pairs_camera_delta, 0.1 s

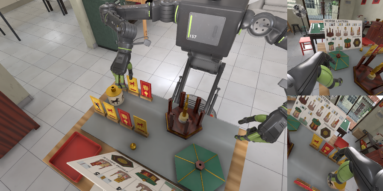R -77 -64 767, 13 66 74, -47 70 -54, 48, tips 15 15 124, 24 78 125, 7 78 125, -10 40 66, -22 39 59. L 355 125 602, -50 26 83, 50 -69 52, 34, tips 15 -13 124, 15 -80 125, 6 -44 74, -10 -40 66, -21 -39 60. Base. Camera 732, -8 -64 -76

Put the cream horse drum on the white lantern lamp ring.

R: position x=-44 y=-4 z=+28 rotation rx=+0.3 ry=-0.9 rz=+2.1 thumb thumb_x=+0 thumb_y=+0 thumb_z=+0 index index_x=+0 index_y=+0 index_z=+0 middle middle_x=+0 middle_y=+0 middle_z=+0 ring ring_x=+0 ring_y=+0 ring_z=+0 little little_x=+0 little_y=+0 little_z=+0 | L: position x=+0 y=+0 z=+0 grip=+1 thumb thumb_x=+0 thumb_y=+0 thumb_z=+0 index index_x=+0 index_y=-1 index_z=+0 middle middle_x=+0 middle_y=+0 middle_z=+1 ring ring_x=+0 ring_y=+0 ring_z=+0 little little_x=+0 little_y=+0 little_z=+0 | base forward=+0 left=+0 turn_left=+0.0
